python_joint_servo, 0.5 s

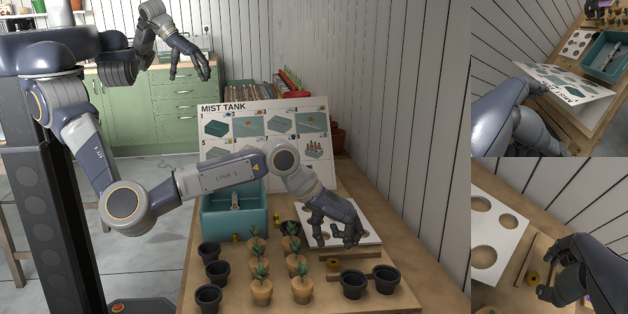R joints 41 56 -58 65 37 -63 14, 654 -310 80, 0 1 -100, 100 -6 0, 39, tips 15 20 124, 24 74 125, 6 74 125, -10 40 66, -21 39 60. L joints 87 94 -36 130 114 -93 29, 300 226 361, 0 0 -100, -92 40 0, 96, tips 15 12 123, 21 -106 124, 4 -106 125, -13 -107 122, -28 -104 102. Torso joints 561. Base. Camera 477 -1002 560, -3 93 -37, 100 1 -6
right.servo_j([0.723, 0.973, -1.005, 1.139, 0.641, -1.108, 0.251])
right.gripper.move(0.039)
right.move_thumb(0.015, 0.020, 0.124)
right.move_index(0.024, 0.074, 0.125)
right.move_middle(0.006, 0.074, 0.125)
right.move_ring(-0.010, 0.040, 0.066)
right.move_little(-0.021, 0.039, 0.060)
left.servo_j([1.522, 1.647, -0.623, 2.264, 1.987, -1.630, 0.507])
left.gripper.move(0.096)
left.move_thumb(0.015, 0.012, 0.123)
left.move_index(0.021, -0.106, 0.124)
left.move_middle(0.004, -0.106, 0.125)
left.move_ring(-0.013, -0.107, 0.122)
left.move_little(-0.028, -0.104, 0.102)
torso.move(0.561)
base.move(0.000, 0.000, 0.000)

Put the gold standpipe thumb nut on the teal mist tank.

right.servo_j([0.719, 0.954, -1.007, 1.114, 0.630, -1.071, 0.237])
right.move_middle(0.007, 0.073, 0.125)
right.move_ring(-0.010, 0.040, 0.067)
